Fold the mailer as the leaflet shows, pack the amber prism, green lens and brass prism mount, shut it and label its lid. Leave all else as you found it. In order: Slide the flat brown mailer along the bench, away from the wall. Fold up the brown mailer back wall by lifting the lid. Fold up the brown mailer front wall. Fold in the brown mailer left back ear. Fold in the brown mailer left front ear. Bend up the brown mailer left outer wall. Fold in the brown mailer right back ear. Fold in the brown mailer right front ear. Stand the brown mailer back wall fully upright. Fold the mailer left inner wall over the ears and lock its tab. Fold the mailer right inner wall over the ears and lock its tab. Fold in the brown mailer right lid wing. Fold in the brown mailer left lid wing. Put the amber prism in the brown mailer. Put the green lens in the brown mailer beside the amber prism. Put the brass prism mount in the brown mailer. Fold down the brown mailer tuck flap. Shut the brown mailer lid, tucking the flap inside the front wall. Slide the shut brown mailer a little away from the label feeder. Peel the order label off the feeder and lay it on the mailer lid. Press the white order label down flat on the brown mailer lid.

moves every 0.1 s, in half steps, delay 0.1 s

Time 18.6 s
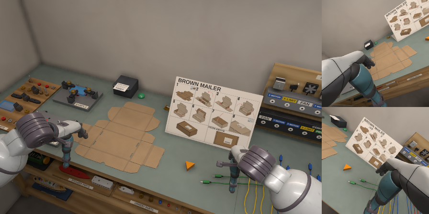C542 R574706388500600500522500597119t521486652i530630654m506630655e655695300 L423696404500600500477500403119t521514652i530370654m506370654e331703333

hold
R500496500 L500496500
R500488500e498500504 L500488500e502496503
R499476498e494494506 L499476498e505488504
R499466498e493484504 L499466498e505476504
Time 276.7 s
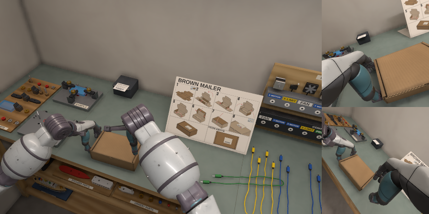C542 R479698413500599489498511599048t521524653i530592655m506593655e541670300 L426741449522597495476500403077t521491653i530394655m505394654e324739365

hold
hold
R490502531508488502500t500502500i500498500m500498500 L487482505
R479504560517476502500t500505500i500494500m500495500 L473458509
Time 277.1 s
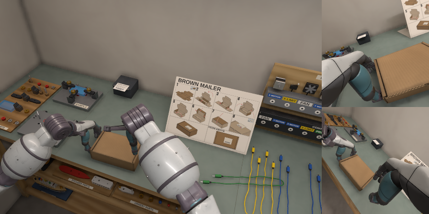C542 R479698415500600492495508600048t521524653i530592655m506592655e541671300 L425740449522597495476500403077t522490653i530394655m505394654e323739365

R472504576520470502500m500495500 L474430510
R471504574520470502500t500505500i500495500m500495500 L485414506t500498500i500502500m500502500
R473502573520470502500t501506499i499496499m500498499 L500406504502500499500t500494500i500505500m500505500
R475504572521470504500t501500500i500499500m500499500e479516533 L511416503504500500500t500491500i500509500m500508500e516466537
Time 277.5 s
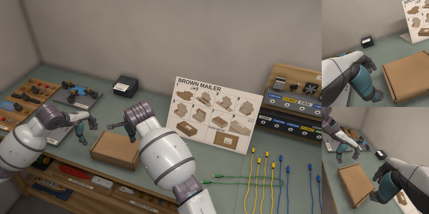C542 R473699431499600505473495596035t521531653i530585655m506586654e536675308 L422724451523597496476501403073t522489653i530396655m505395654e324733371

R476504574523470503500t500501500i500498500m500499500 L516438504518500499500t500489500i500510500m500510500
R476504574523472503500t500506499i500495499m500497500 L516460504531500498500t500489500i500511500m500511500
R471504574521470504500t500501500i500499500m500499500 L519476501537500497500t500490500i500511500m500511500
R473502573521470504500t500499500i500502500 L524476502537502497500t500491500i500511500m500511500
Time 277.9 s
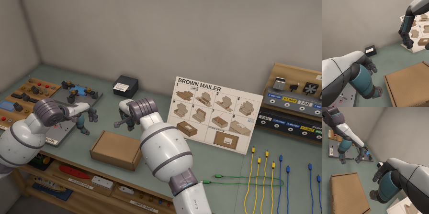C542 R467699447494598519453480586028t522534653i530582654m506584654e530678316 L425713452524596514477519405047t522476653i530409655m505408654e324732373

R476504574523472503500 L530478504537502497500t500492500i500505500m500505500
R477506576522472501500 L532480503539502496500t499498500i500504500m500505500
R476506574520470502500 L532482503538500494500t499498500i500502500
R474504575521470504500t500499500 L532482503538500494500t500499500m500501500
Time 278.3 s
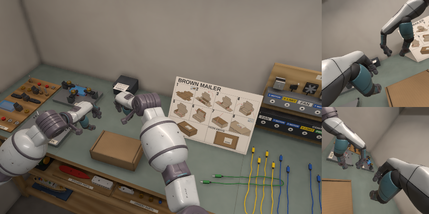C542 R461700464486594531437468570033t522531653i530585654m506585654e521683327 L432708454526588539477545414034t521470653i530416655m505416654e323735369

R476504574521472504500 L533480504539502496500t501492498i500506498m500503499
R477504568520474502500 L533482504539502496500t500498500i500501500m500501500e498516480
R485502543513484499500 L531484505539502496500t500497500i500502500e501516481
R493502516506494499500 L531484505539502496500t500494499i500504499m500502499e506518478
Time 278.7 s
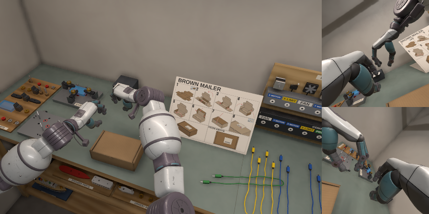C542 R456701477478589539426458553034t521531653i530585654m506585654e510686338 L439703456529574561477567430028t522466653i530418654m506417654e323738365

L533482504538502494500t500501500i500498500m500499500e513520474
L532484503536500495500i500497501e516518475
R502500499 L520492502524500498500e511514482
hold
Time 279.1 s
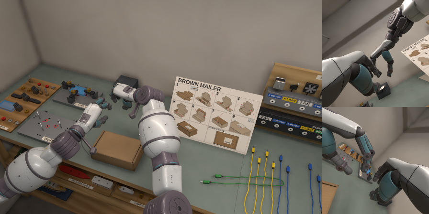C542 R457700477478589540426458553034t521531653i530585654m506585654e509686337 L445699457531556577479583448029t522466653i530417655m505417654e326741361

hold
hold
hold
hold
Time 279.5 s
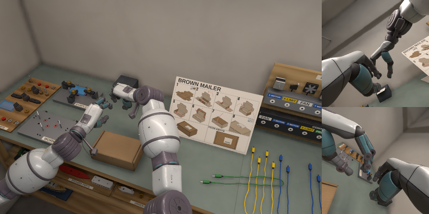C542 R456700477478589540426458553034t521531653i530585654m506585654e509686338 L444699457531556577479583448030t522467653i530417655m505417654e326742361

Le488490511
Le471472533
L501498502e458456552
Le455448558
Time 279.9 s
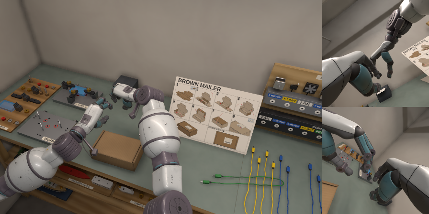C542 R457700477478589540426458553034t521531653i530585654m506585654e510686337 L445699457531556577479583448030t522467653i530417655m505417654e321737367

Le456444555
Le459440553
L500498500e464438553
Le467438551
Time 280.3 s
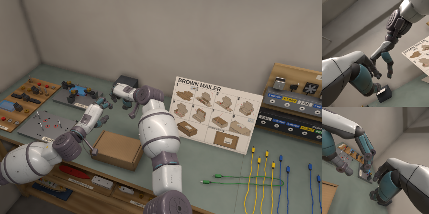C542 R457700477478589540426458553034t521531653i530585654m506585654e509686338 L445699457531556577479583449030t522467653i530417655m505417654e313724378

Le472436548
Le476434546
L500498500e479434544
Le483432542
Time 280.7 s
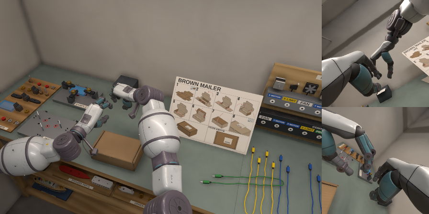C542 R456701477478589540426458553034t521531653i530585654m506585654e509686338 L445699457531556577479583449030t522467653i530417655m505417654e308711388

Le484430541
Le488430539
Le492432534
Le496430533
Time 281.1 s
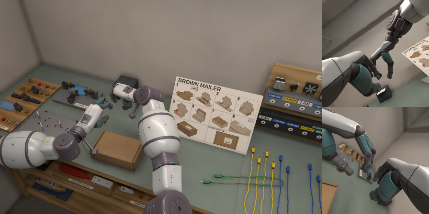C542 R456701477478589540426458553034t521531653i530585654m506585654e509686338 L445699457531556577479583448030t522467653i530417655m505417654e306697396

L500498500500500500500e497430532
Le501430530
Le504430528
L503496501e506428527
